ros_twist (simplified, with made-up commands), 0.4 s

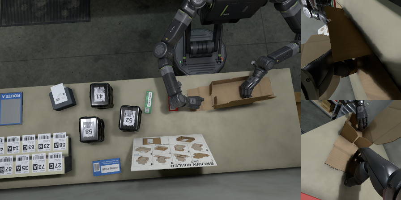R 545 -236 1, 1 12 -99, 1 99 12, 30, tips 15 14 107, 16 76 108, 6 43 74, -10 40 66, -22 39 60. L 537 101 26, 76 20 -62, -23 97 4, 0, tips 16 -42 123, 21 -54 126, 6 -52 124, -12 -50 120, -27 -51 108. Base. Camera 723 -517 1339, -15 1 -99, 7 100 0

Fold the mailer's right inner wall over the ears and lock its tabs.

right_twist: {linear: {x: 0.001, y: 0.004, z: 0.045}, angular: {x: 0.45, y: 0.01, z: -0.01}}
right_gripper: {position: 0.016}
right_thumb: {thumb_x: 0.002, thumb_y: 0.006, thumb_z: -0.001}
right_index: {index_x: 0.000, index_y: 0.000, index_z: 0.000}
right_middle: {middle_x: 0.000, middle_y: 0.000, middle_z: 0.000}
right_ring: {ring_x: 0.000, ring_y: 0.000, ring_z: 0.000}
right_little: {little_x: 0.000, little_y: 0.000, little_z: 0.000}
left_twist: {linear: {x: 0.001, y: 0.000, z: -0.001}, angular: {x: 0.00, y: 0.00, z: 0.00}}
left_gripper: {position: 0.000}
left_thumb: {thumb_x: 0.001, thumb_y: -0.001, thumb_z: -0.002}
left_index: {index_x: 0.000, index_y: 0.000, index_z: 0.000}
left_middle: {middle_x: 0.000, middle_y: 0.000, middle_z: 0.000}
left_ring: {ring_x: 0.000, ring_y: 0.000, ring_z: 0.000}
left_little: {little_x: 0.000, little_y: 0.000, little_z: 0.000}
cmd_vel: {linear: {x: 0.000, y: 0.000}, angular: {z: 0.000}}
